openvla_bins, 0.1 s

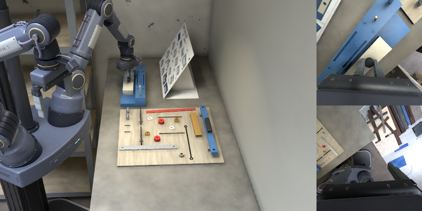R -294 -9 1106, -1 83 56, -45 50 -74, 110. L -163 -146 2088, 0 82 57, -77 36 -52, 24. Base. Camera 1138, 0 -83 -56

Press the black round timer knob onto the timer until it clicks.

128 128 128 128 128 128 255 128 130 128 128 128 128 32 128 128 128
